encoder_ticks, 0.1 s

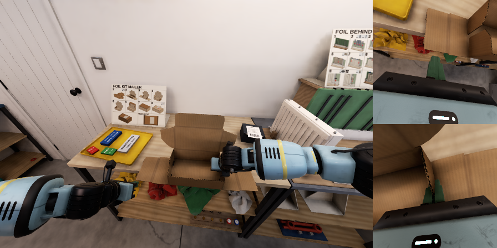R joints 106 28 -112 99 -123 61 -96, 546 -122 868, 42 2 -91, 0 -100 -2, 2. L joints 96 68 -110 136 -159 56 -92, 422 247 897, 63 -17 -76, -12 -99 12, 0. Torso joints 466. Base. Head 5 35. Camera 161 8 1402, 82 7 -57, 9 -100 0
3251,2372,775,3173,646,2745,959,2,3140,2823,795,3601,237,2691,1003,0,466,0,0,2048,2105,2446

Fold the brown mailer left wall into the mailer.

3241,2371,768,3167,633,2739,966,0,3127,2840,792,3591,213,2654,1003,0,465,0,0,2048,2105,2446
